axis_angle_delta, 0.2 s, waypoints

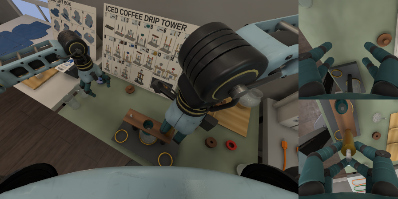R 228 -77 1020, 0 -1 -100, 74 -67 0, 18, tips 19 -16 130, 19 17 131, -19 6 127, -19 -4 126. L 463 240 892, 0 0 -100, 71 -71 0, 62, tips 19 39 131, 19 -39 131, -19 -39 131, -19 39 131. Base. Head 0 58. Camera 122 1 1335, 53 0 -85, 0 -100 0

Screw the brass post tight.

right position: -0.6 1.1 0.1; rotation: 0.01 0.00 -1.00 40.5; gripper: 0.3; thumb: -0.1 3.0 -1.6; index: 0.0 -4.3 -3.0; middle: 0.0 -2.9 -2.2; ring: 0.0 2.9 -2.4
left position: 0.0 0.0 0.0; gripper: 6.2; index: 0.0 0.0 0.0; middle: 0.0 0.0 0.0; ring: 0.0 0.0 0.0
base: 0.0 0.0 0.0
head: -0.1 -0.1
